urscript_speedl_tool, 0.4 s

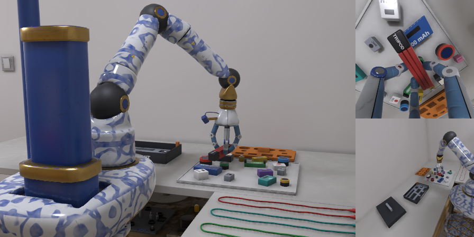R 169 313 1327, -4 100 7, 9 -7 99, 34, tips 0 -24 146, 24 13 147, -20 11 145. Base. Camera 401, 0 15 99, 100 1 0

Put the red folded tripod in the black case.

speedl(in_tool([0.187, 0.133, 0.000, -0.13, -0.06, 0.68]), a=5)
rq_move(222)
set_thumb([0.000, 0.000, 0.000])
set_index([0.000, 0.000, 0.000])
set_middle([0.000, 0.000, 0.000])
set_base([0.000, 0.000, 0.000])
